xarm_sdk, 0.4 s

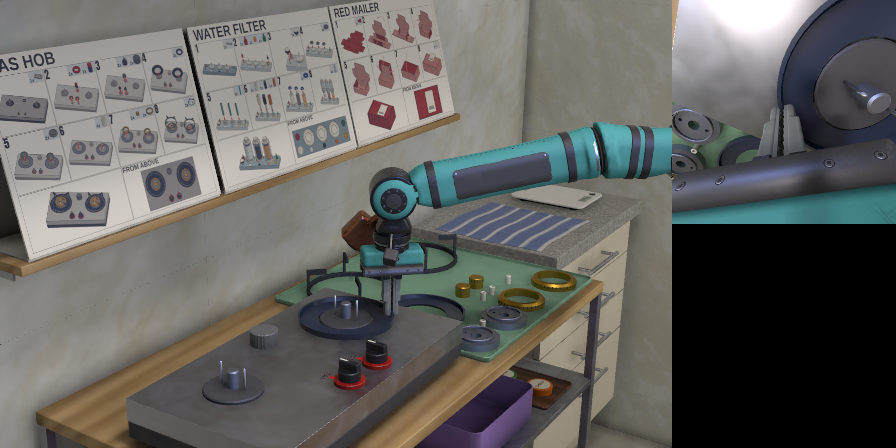R 715 386 99, 0 0 -100, 77 64 0, 3. Camera -75 1906 831, 49 -81 -31, -86 -51 0
arm.set_servo_cartesian([715.0, 386.3, 98.9, 179.9, 0.0, 129.5])
arm.set_gripper_position(23)

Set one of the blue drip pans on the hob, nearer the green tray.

arm.set_servo_cartesian([714.8, 385.6, 99.6, 179.9, 0.0, 129.5])
arm.set_gripper_position(108)
